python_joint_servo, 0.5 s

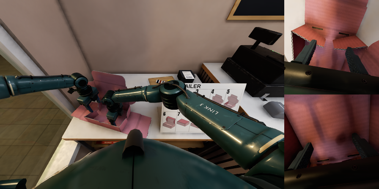R joints 73 -15 -110 54 85 -68 3, 426 132 15, 0 0 -100, 94 -34 0, 90. L joints 92 46 -118 89 92 -63 -69, 489 275 83, 1 0 -100, 93 -36 1, 67. Torso joints 448. Base. Head -4 47. Camera 104 -7 576, 69 -4 -73, -6 -100 0
right.servo_j([1.279, -0.267, -1.916, 0.946, 1.492, -1.193, 0.056])
right.gripper.move(0.090)
left.servo_j([1.601, 0.810, -2.054, 1.551, 1.604, -1.103, -1.207])
left.gripper.move(0.067)
torso.move(0.448)
base.move(0.000, 0.000, 0.000)
head.move(-0.063, 0.817)

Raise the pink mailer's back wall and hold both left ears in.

right.servo_j([1.280, -0.257, -1.909, 0.960, 1.496, -1.200, 0.059])
left.servo_j([1.568, 0.794, -2.058, 1.515, 1.614, -1.091, -1.228])
left.gripper.move(0.069)
torso.move(0.446)
